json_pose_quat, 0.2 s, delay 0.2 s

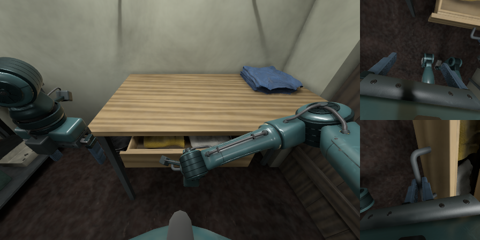R 417 -33 699, 49 1 -87, 87 2 49, 12. L 332 263 889, 8 1 -100, -7 -100 -1, 110. Base. Head 0 38. Camera 114 0 1180, 79 0 -61, 0 -100 0
{"right": {"position": [0.417, -0.033, 0.699], "rotation": [0.178, 0.678, 0.690, 0.178], "gripper": 0.012}, "left": {"position": [0.332, 0.263, 0.889], "rotation": [0.006, -0.999, 0.035, -0.039], "gripper": 0.110}, "base": [0.000, 0.000, 0.000], "head": [0.002, 0.663]}

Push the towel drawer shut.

{"right": {"position": [0.464, -0.031, 0.698], "rotation": [0.182, 0.679, 0.687, 0.184], "gripper": 0.007}, "left": {"position": [0.333, 0.263, 0.889], "rotation": [0.005, -0.999, 0.035, -0.038]}}
